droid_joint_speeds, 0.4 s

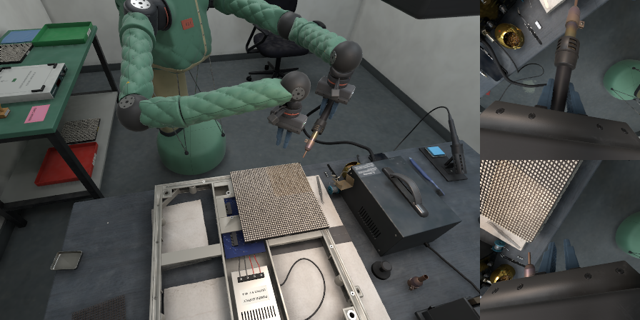R joints 73 50 -63 91 -108 106 125, 861 -396 129, 2 -11 -99, -100 -1 -2, 16. L joints 86 -7 -69 47 -109 102 -40, 945 -226 184, 0 1 -100, -100 4 0, 24. Torso joints 536. Camera 1059 -1004 727, -35 57 -74, 84 54 2

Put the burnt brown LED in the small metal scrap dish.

[0.04, 0.00, -0.05, -0.03, 0.07, -0.04, 0.06, 0.86, 0.00, 0.00, 0.00, 0.00, 0.00, 0.00, 0.00, 1.00, -0.002]
